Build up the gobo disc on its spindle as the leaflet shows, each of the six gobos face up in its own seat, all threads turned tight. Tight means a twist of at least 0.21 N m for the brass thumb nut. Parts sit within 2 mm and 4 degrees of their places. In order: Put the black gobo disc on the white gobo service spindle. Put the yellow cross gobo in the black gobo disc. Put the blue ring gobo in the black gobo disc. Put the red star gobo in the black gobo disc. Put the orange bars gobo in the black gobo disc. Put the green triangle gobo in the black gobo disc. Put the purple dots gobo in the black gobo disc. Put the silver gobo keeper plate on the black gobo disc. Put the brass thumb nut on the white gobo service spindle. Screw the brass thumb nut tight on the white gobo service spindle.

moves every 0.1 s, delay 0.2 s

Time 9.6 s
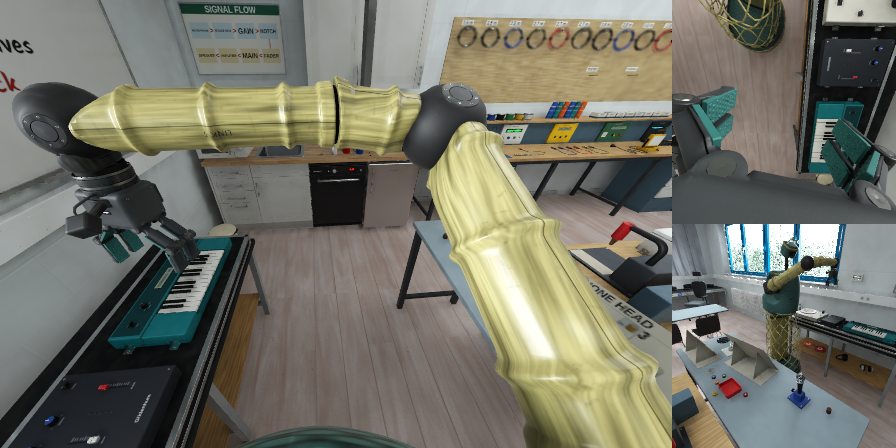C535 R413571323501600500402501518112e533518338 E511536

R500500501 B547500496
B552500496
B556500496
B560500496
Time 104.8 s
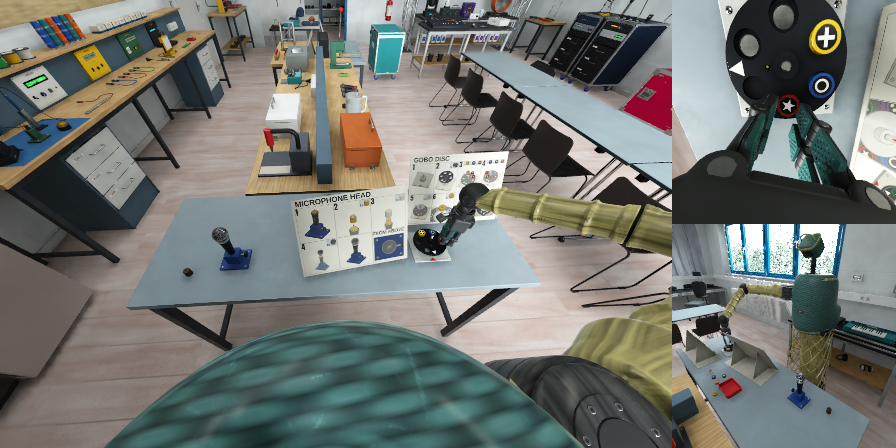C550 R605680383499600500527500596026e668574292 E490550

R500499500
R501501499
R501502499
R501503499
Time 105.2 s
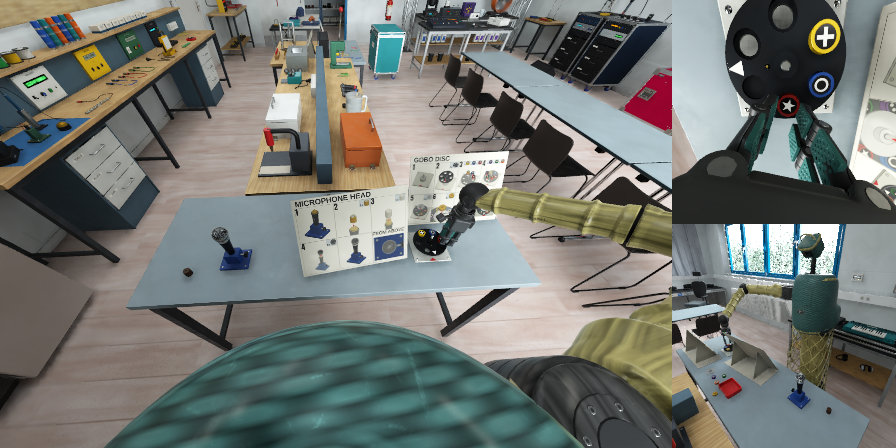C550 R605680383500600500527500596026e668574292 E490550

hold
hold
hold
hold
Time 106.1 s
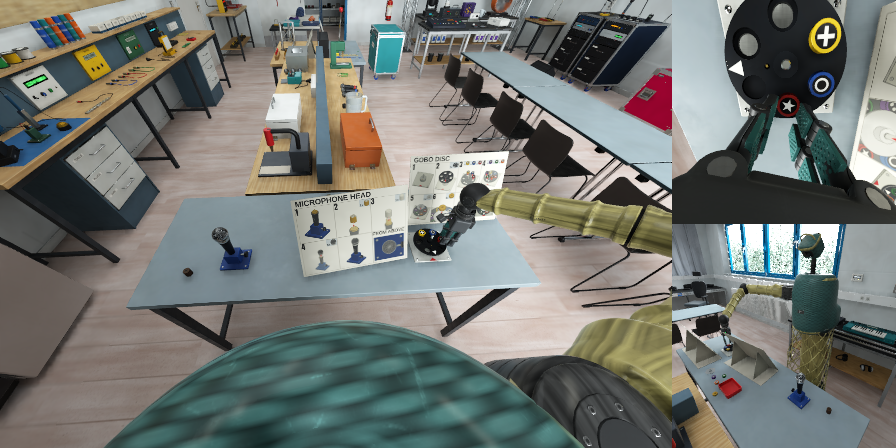C550 R605680383499600500527500596026e668574292 E490550

hold
R499495500
R499485500
R495475505500501500514
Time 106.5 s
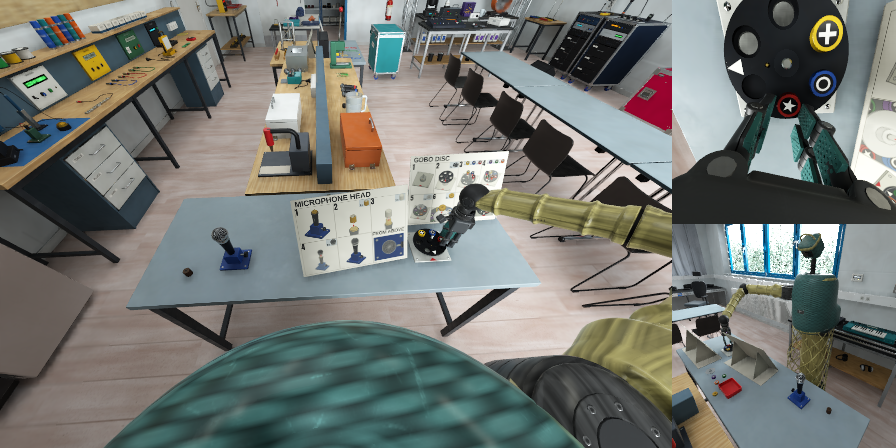C550 R605681382500600500527500596033e668574291 E490550

R488467514500503500500
R481465524500503500521
R477465532500503500500
R474468534499503500500e485493533
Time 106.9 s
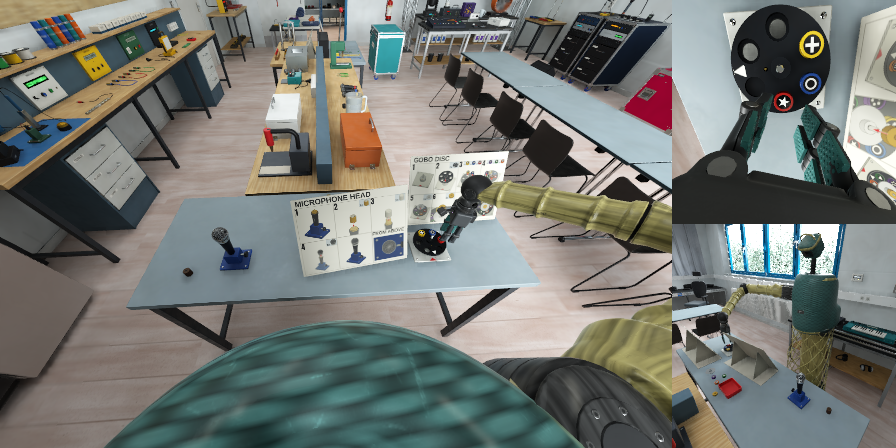C550 R602669387500600500530500595051e667572295 E490550

R474469535500503499500e483494534
R474470534500503499500
R472468535500503500500
R470470535500503500500
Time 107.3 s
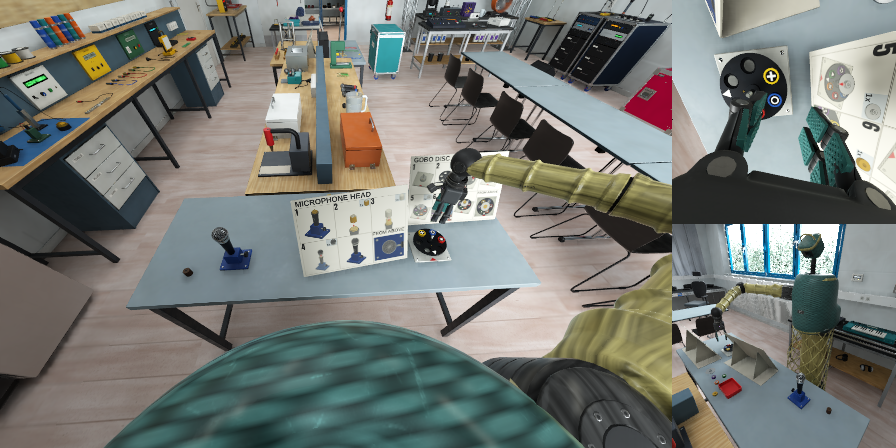C550 R591656401500600500534500594055e659568309 E490550

R468472533501504500500
R463477531501504500500
R459482529500505500500e471494536
R455490526500506500500e469495535
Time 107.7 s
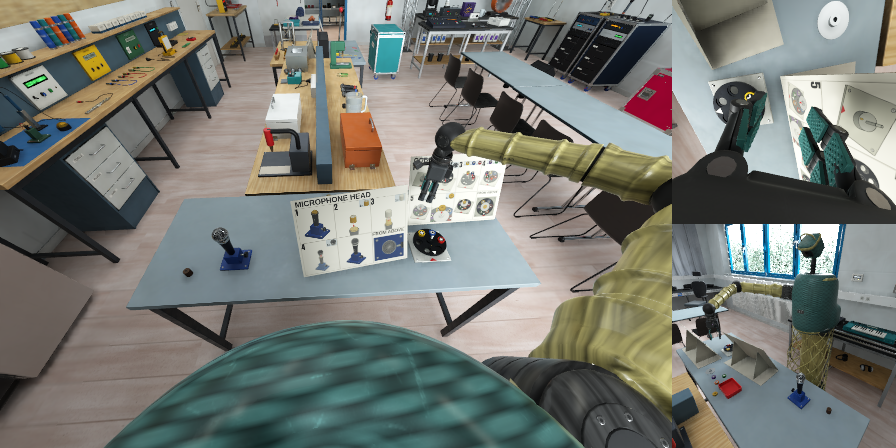C550 R578644416500600500539500592055e649563324 E490550

R453500523501506500500e468497534
R452508520501507500500
R452516516501508500500
R454523514501509500500
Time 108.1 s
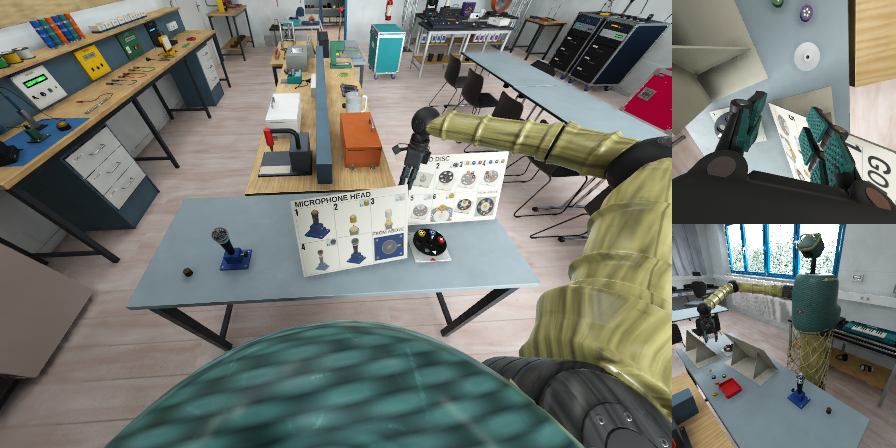C550 R559641427500600500547500588055e635562339 E490550

R457528513501510500500
R459530512500510500500
R458532511500510500500
R458532511501510500500
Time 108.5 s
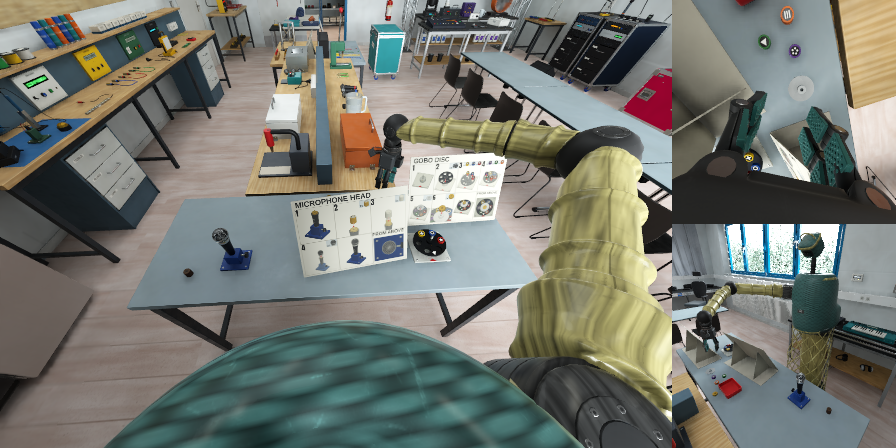C550 R540652434500600500559500581055e619565352 E490550

R458532511501510500500e465519520
R460529511501510501500
R462528510501509501500
R469522508501507500500
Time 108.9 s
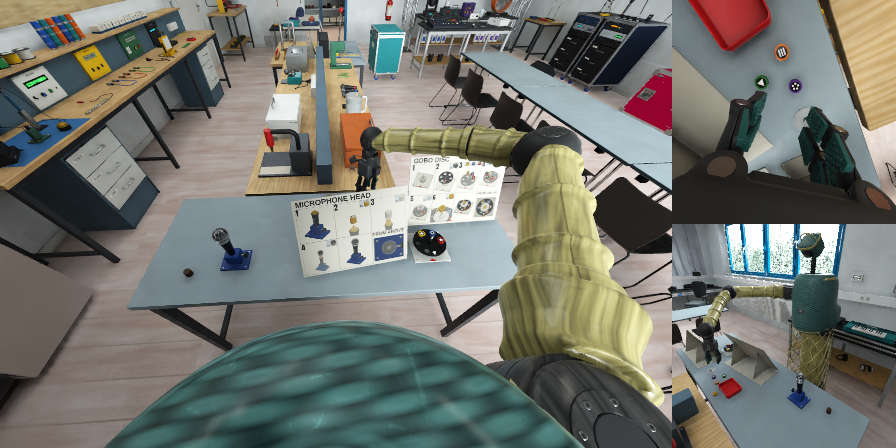C550 R519666439500600499572501570055e603571361 E490550

R479517505501505500500
R488508503501503500500
hold
R499501500
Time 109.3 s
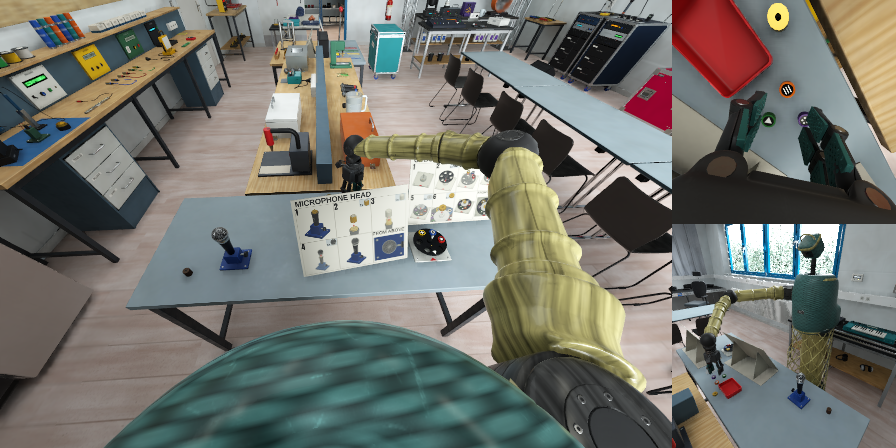C550 R510673442500600499577500564055e593576366 E490550

hold
hold
R500499499
hold
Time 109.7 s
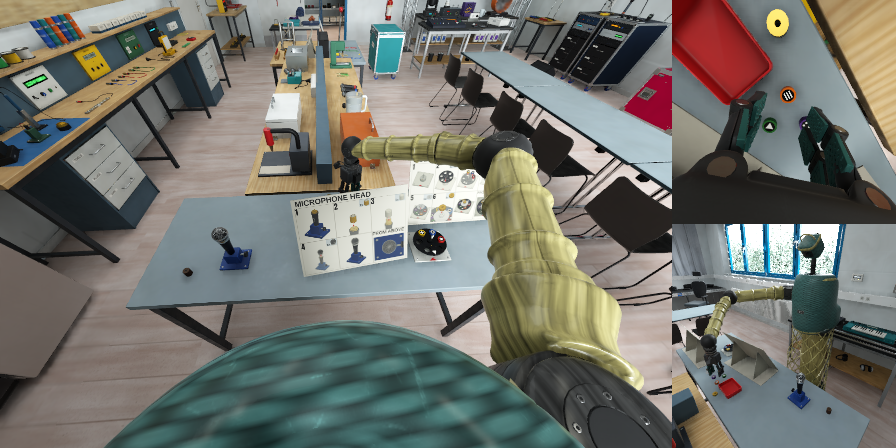C550 R509674442500600500577500563055e593576366 E490550

hold
hold
hold
R500500500500497500500
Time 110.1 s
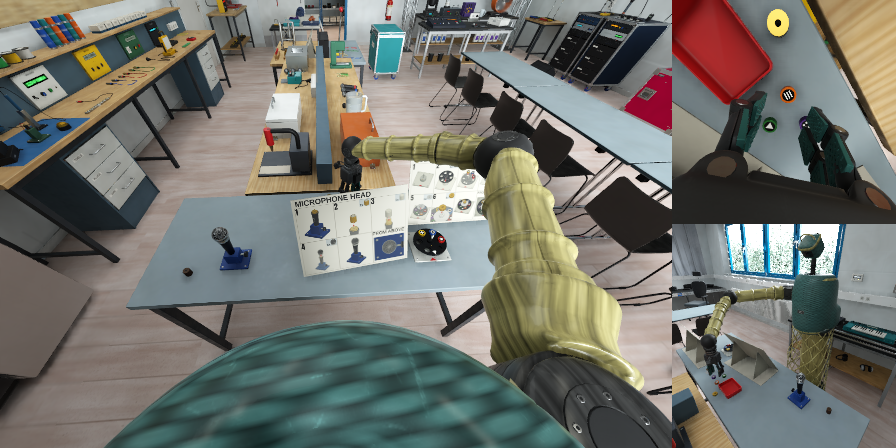C550 R509673442500600500577500563055e593576366 E490550

R501500500500494500497
R501500501500490500500
R501500502500487500495
R501500502500485500500
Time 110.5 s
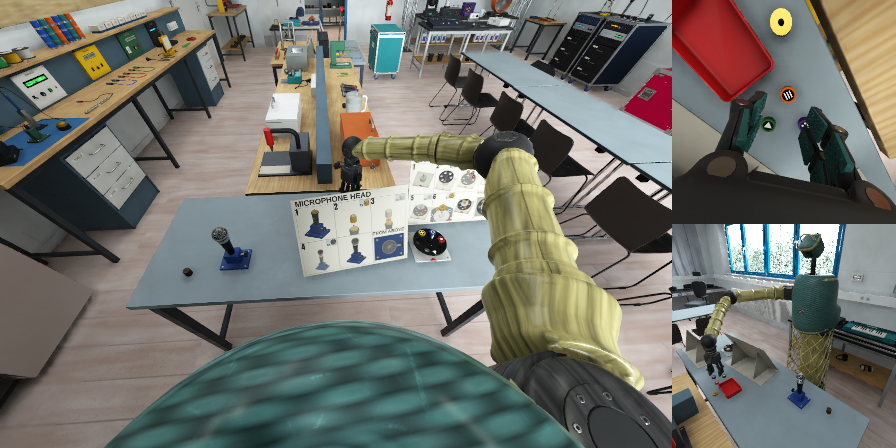C550 R510674442500600500571500570052e593576366 E490550

R502500502500483500497
R502501502500483500500
R502502502500483500497
R502503502500483500500
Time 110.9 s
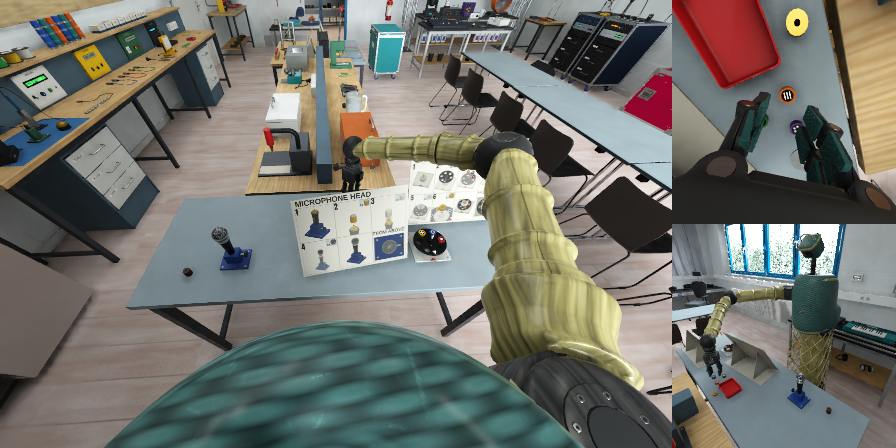C550 R510674444500600500553500585046e593576366 E490550

R502505501501483500500
R502509501501483500500
R501514502500484500500
R500522502500490500500
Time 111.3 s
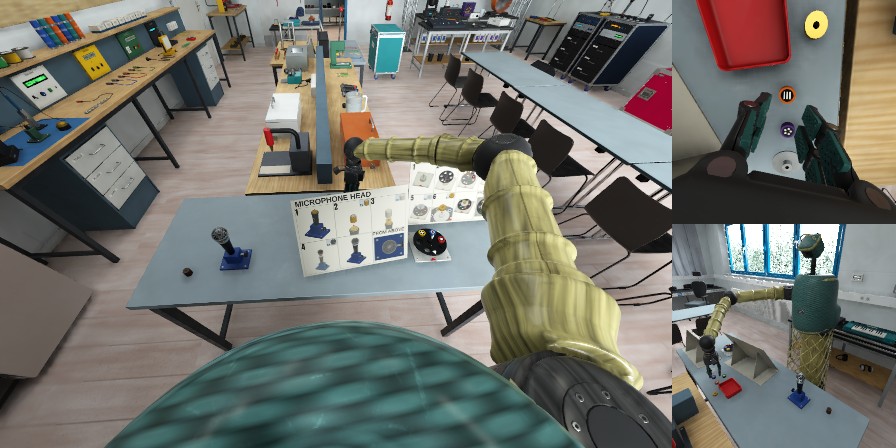C550 R512677444500600500526500597043e593578366 E490550

R500527500500495500497
R500524499e496515500
R500515500e497512500
R500507500
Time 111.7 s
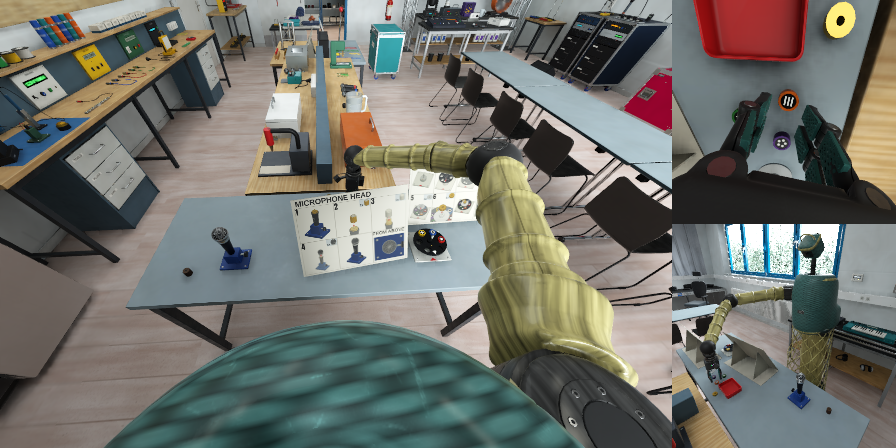C550 R512687445500600500518500598040e591584366 E490550

R500502499
hold
hold
hold
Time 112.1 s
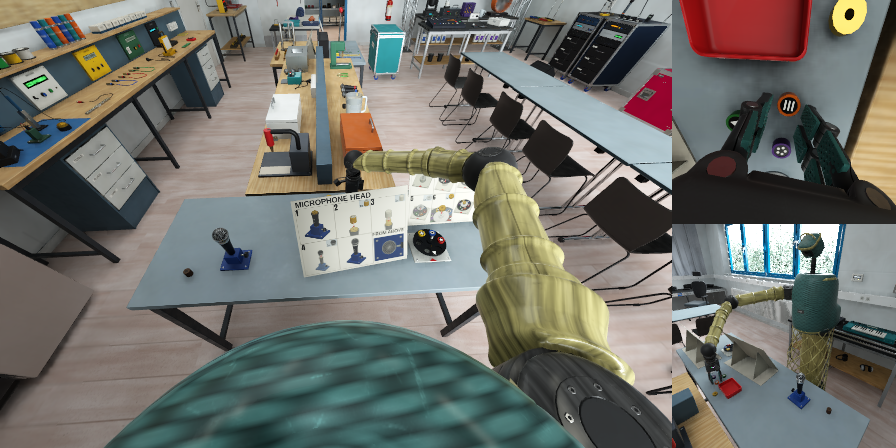C550 R512690445500600500519500598040e591586366 E490550

R500500500500500499460
hold
hold
hold
hold
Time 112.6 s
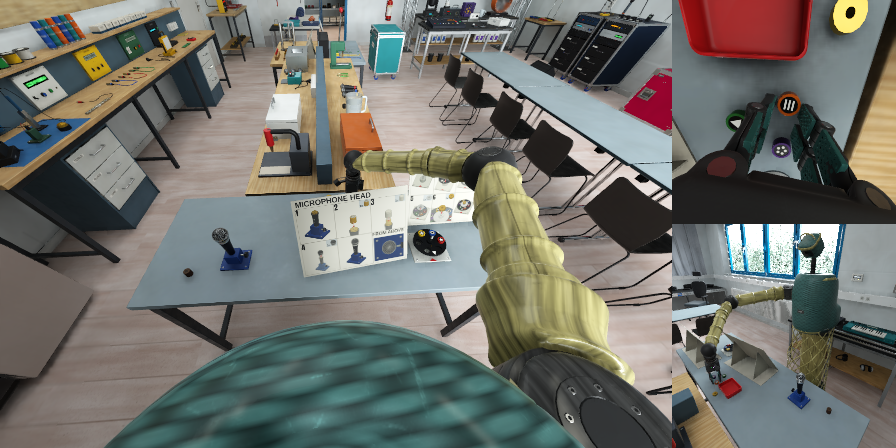C550 R512690445500600500519500598027e590586366 E490550

hold
R500494499500501500500
R501485499500503500500
R508476497500505500500
R520469492500508501500
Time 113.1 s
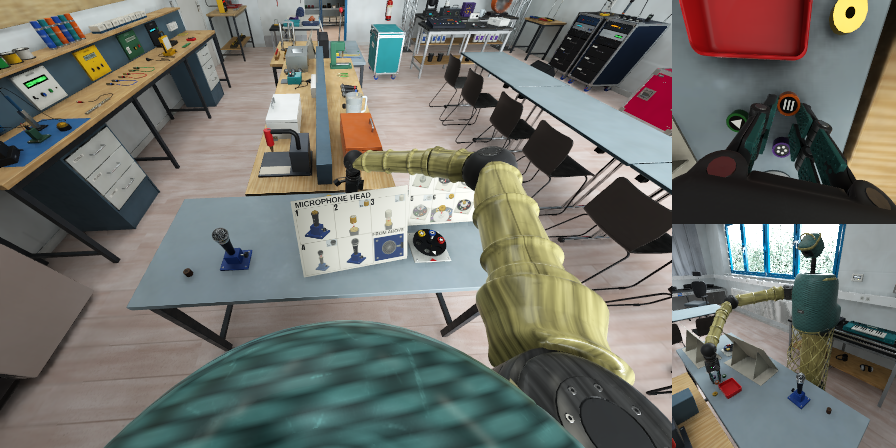C550 R512688444500600500520500598026e591584366 E490550

R532467487500510501500
R539468485499510500500
R541470484499510500500
R541471485499509500500
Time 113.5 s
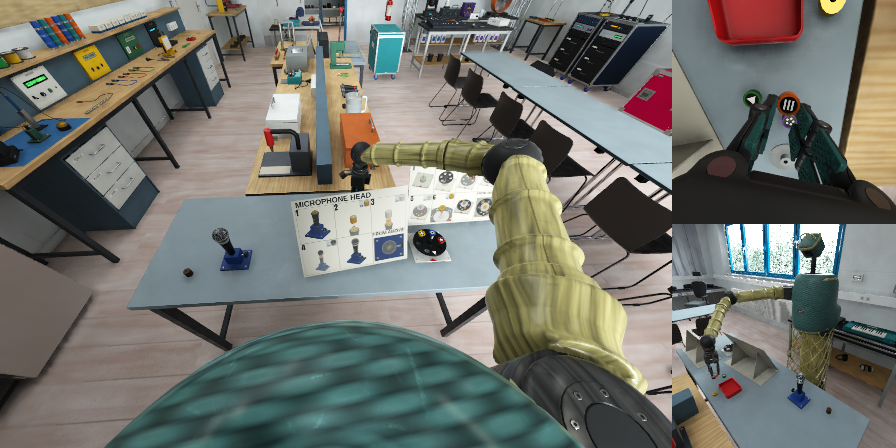C550 R524674440500600501534499594026e606575360 E490550

R543470484499509500500e540486475
R545470483499510500500e541488472
R545471482499510500500e538489472
R544472483499511500500e535489472
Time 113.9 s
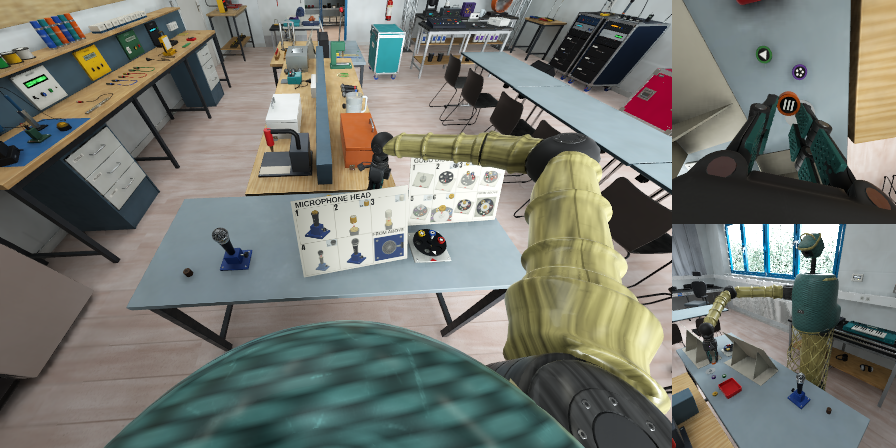C550 R541661434499600501545499589026e624568349 E490550

R544478479499512499500
R544480476499513499500
R543486472499514500500
R542493467499516500500
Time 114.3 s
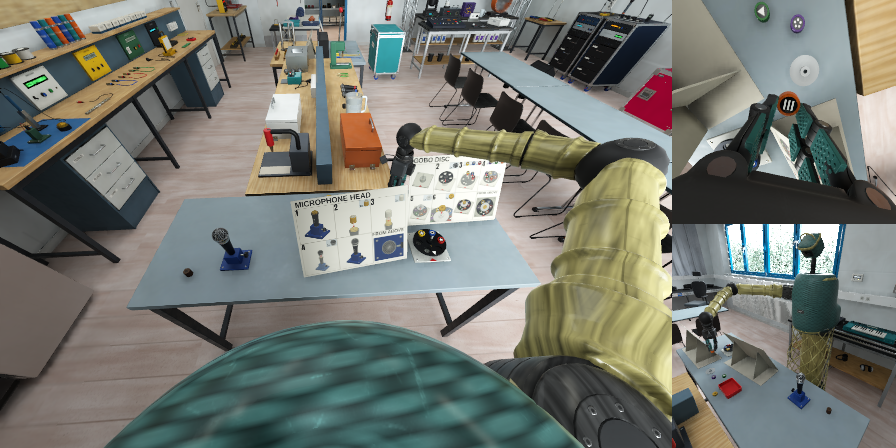C550 R562651424500600501561500579026e639565335 E490550

R537500462499518500500
R532506457500519500500
R526511455500518500500
R521515454499518500500e525513461
